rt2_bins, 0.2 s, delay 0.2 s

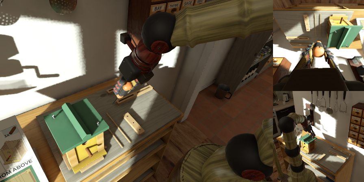R 457 89 340, 44 -11 -89, 19 98 -3, 31. Base. Camera 169 435 739, 41 -62 -67, -78 -62 10

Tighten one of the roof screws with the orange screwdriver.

0 135 151 151 136 156 122 255 128 128 128
